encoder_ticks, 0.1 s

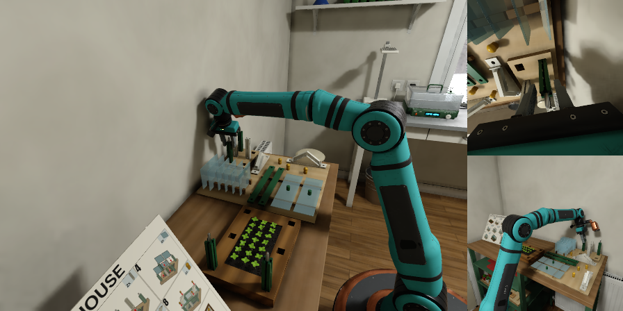R joints 15 18 78 -20 81 82, 808 -278 120, -2 -34 -94, 100 -7 0, 35. Camera 423 697 620, 31 -83 -47, -94 -33 -4
2219,2251,2932,1823,2967,2976,35

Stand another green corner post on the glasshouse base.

2219,2251,2932,1823,2967,2976,0
